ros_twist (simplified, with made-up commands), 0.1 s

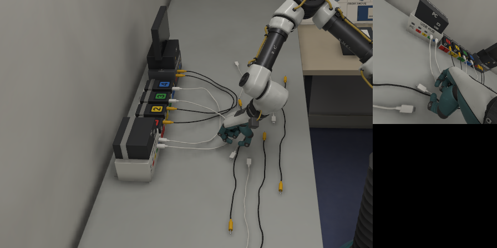R 440 -416 872, 1 1 -100, 53 -85 0, 9, tips 18 30 106, 18 64 108, 6 44 75, -10 40 66, -21 39 60. Base. Camera 1085 461 1815, -38 -69 -62, -84 53 -8

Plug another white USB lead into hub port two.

twist: {linear: {x: 0.063, y: 0.044, z: -0.049}, angular: {x: 0.01, y: 0.01, z: 0.09}}
gripper: {position: 0.009}
thumb: {thumb_x: 0.000, thumb_y: 0.000, thumb_z: 0.000}
index: {index_x: 0.000, index_y: 0.000, index_z: 0.000}
middle: {middle_x: 0.000, middle_y: 0.000, middle_z: 0.000}
ring: {ring_x: 0.000, ring_y: 0.000, ring_z: 0.000}
little: {little_x: 0.000, little_y: 0.000, little_z: 0.000}
cmd_vel: {linear: {x: 0.000, y: 0.000}, angular: {z: 0.00}}
